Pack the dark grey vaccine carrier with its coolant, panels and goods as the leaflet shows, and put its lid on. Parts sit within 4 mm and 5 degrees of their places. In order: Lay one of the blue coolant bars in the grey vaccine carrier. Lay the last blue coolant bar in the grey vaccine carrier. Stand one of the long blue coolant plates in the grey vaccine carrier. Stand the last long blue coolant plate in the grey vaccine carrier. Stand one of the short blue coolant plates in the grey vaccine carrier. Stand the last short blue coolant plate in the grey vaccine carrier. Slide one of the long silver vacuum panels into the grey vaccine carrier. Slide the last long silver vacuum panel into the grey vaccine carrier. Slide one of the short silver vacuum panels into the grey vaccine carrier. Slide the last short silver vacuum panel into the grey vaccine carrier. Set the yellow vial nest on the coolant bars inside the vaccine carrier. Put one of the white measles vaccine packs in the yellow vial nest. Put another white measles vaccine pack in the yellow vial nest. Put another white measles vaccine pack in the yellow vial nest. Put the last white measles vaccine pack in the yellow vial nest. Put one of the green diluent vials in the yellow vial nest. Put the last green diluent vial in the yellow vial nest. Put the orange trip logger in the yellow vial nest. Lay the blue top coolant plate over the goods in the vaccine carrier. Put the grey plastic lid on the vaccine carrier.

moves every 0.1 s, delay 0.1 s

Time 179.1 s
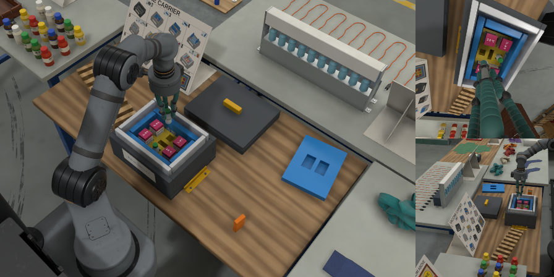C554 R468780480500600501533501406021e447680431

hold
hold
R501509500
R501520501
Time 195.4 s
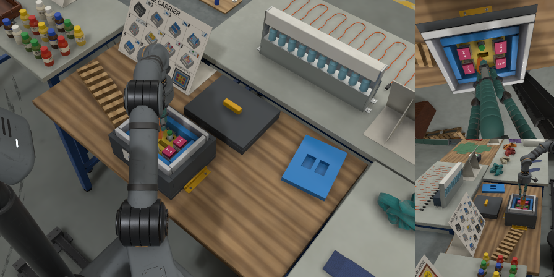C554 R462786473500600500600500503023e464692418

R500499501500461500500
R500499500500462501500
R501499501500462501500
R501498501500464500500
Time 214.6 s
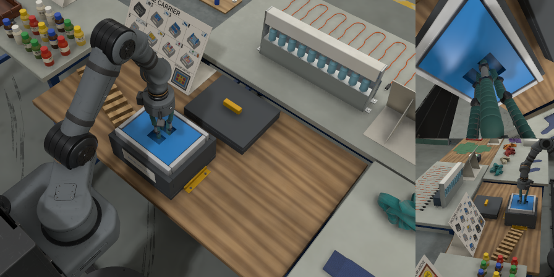C554 R463798474500600500565499576026e444675448

R500500500
R500492500
R500483499
R500473499
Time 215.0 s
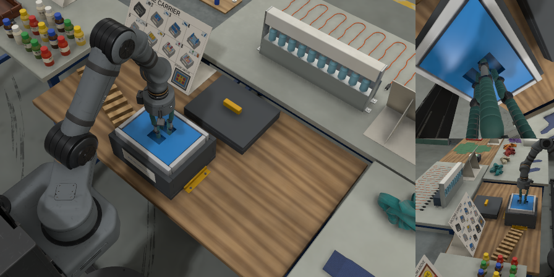C554 R463795474500600500565499576030e443673447

R501465501
R508462506500502500500
R516466512501506500500
R527484519503513499500
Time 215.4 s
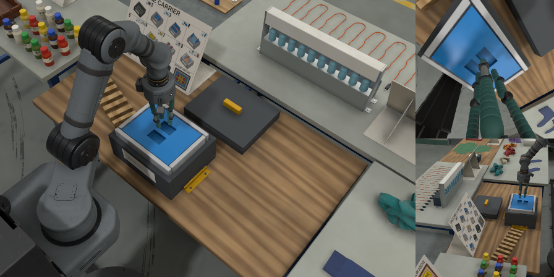C554 R466780477501600501568498573030e440667441

R537503526505520498506
R542517530505523498500
R542523532506522498509e524528520
R542525531507521497500
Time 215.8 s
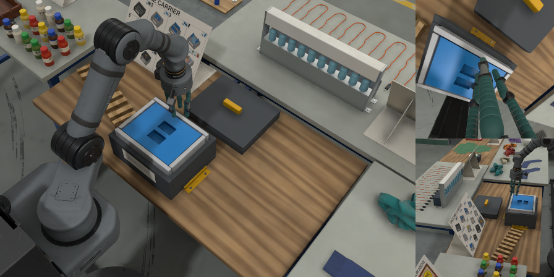C554 R483785488505600507587493549039e450675447

R542524531507521497505
R543524531507521498500
R544525531508521499506
R543525531508521499500
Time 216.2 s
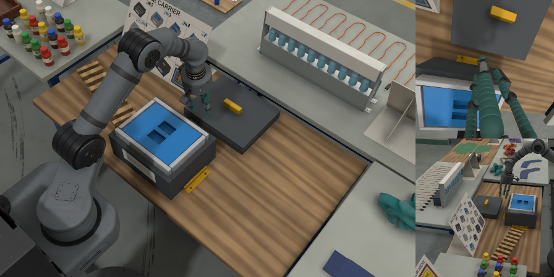C554 R501795501510599514597488520048e461690454

R542524531508520499504
R540524531509519499500
R538523528509518500500
R530517522507515500500
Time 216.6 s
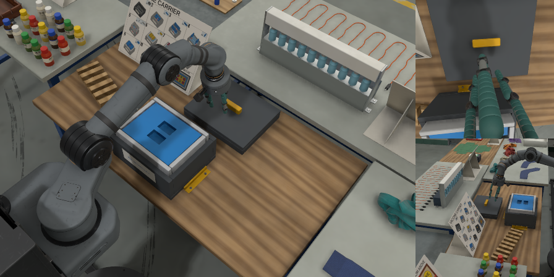C554 R518805514514597520599487490052e472708459

R521512516505510500500
R510506509504505499500
R504502503
hold
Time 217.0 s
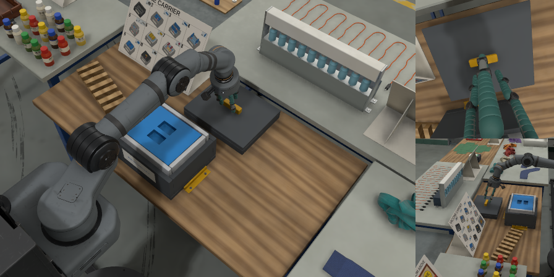C554 R523808518517596523597488480052e475715459

R500500501500500500500
hold
hold
R501506501
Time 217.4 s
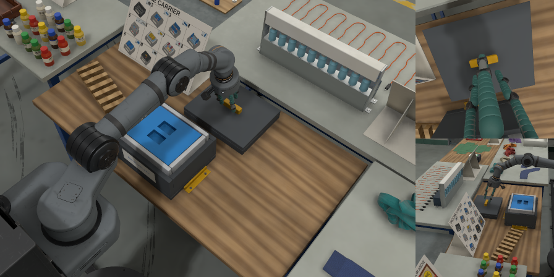C554 R523808518517596523597488480052e475715459

R501511502
R502515503
R504515504
R503514504
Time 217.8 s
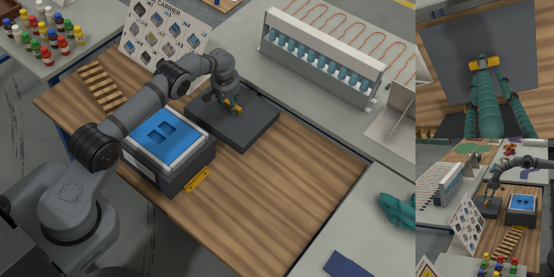C554 R524813519517596523597488480052e477722460

R502511503
R501507502
hold
hold
